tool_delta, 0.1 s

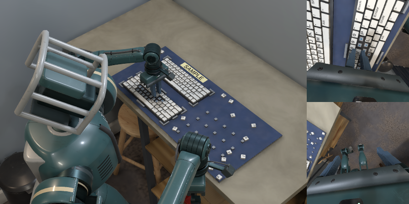R 36 1107 699, 0 100 0, -5 0 -100, 110. L -86 1359 1344, 0 100 0, -79 0 -62, 15. Base. Camera 1395, -5 72 69, 100 7 0

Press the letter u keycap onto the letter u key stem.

L500500502500500500510 B500500500
